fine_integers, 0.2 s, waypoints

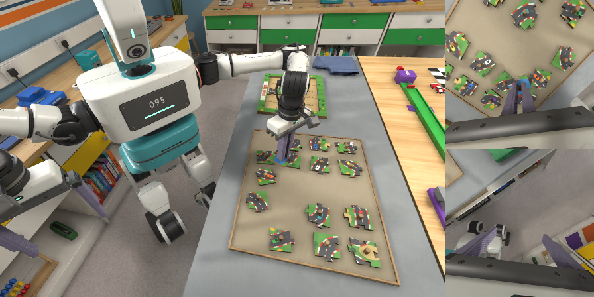R 341 -319 195, 0 0 -100, 0 -100 0, 128. L 414 275 73, 1 -1 -100, -2 -100 1, 10. Base. Camera 726 -144 628, -60 36 -71, 58 81 -8
34138,-31863,19501,-31398,-5,4,12800,41407,27507,7320,31308,-357,224,1042,0,0,0

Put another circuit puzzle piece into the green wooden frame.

34129,-31868,19494,-31415,-6,0,12800,38613,32848,7320,31217,3472,0,44,-15,-3,-1
